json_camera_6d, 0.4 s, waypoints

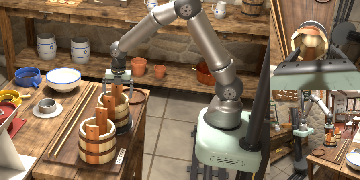R -79 22 1671, -4 86 50, 100 5 0, 108. Base. Camera 1042, 4 -86 -50
{"arm": {"position": [-0.079, 0.022, 1.671], "rotation": [0.027, -0.501, 0.865, 0.999, 0.050, -0.002], "gripper": 0.108}, "base": [0.000, 0.000, 0.000]}

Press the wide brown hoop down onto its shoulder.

{"arm": {"position": [-0.080, 0.062, 1.694], "rotation": [0.028, -0.501, 0.865, 0.999, 0.050, -0.003], "gripper": 0.108}, "base": [0.000, 0.000, 0.000]}
